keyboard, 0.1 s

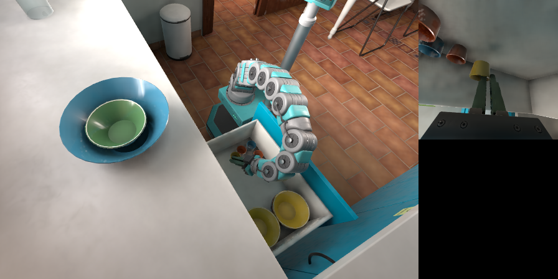R 142 833 364, -52 70 49, -64 5 -76, 7. Camera 1418, 3 87 49, 100 -4 0

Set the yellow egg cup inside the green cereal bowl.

> a1 r12 q2 x2
